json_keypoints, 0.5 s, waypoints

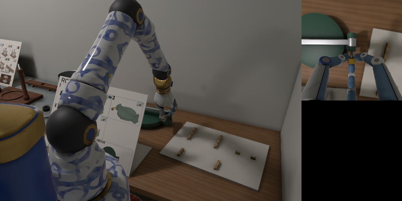R 596 -181 80, 29 -8 -95, -66 -74 -14, 19, tips 0 -16 145, 14 8 145, -18 10 146. Base. Camera -388 -242 640, 89 12 -44, 14 -99 1
{"arm": {"points": [560.5, -171.4, 194.0, 608.6, -166.5, 82.4, 582.9, -195.2, 76.9], "thumb": [0.0, -15.7, 144.9], "index": [14.0, 8.0, 144.5], "middle": [-18.1, 9.7, 146.1]}, "base": [0.0, 0.0, 0.000]}

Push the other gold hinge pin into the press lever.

{"arm": {"points": [537.4, -165.4, 187.6, 612.2, -163.7, 91.2, 585.2, -196.6, 79.8], "thumb": [0.0, -19.8, 145.9], "index": [17.0, 10.0, 145.5], "middle": [-18.1, 10.7, 146.1]}, "base": [0.1, 0.2, 0.000]}
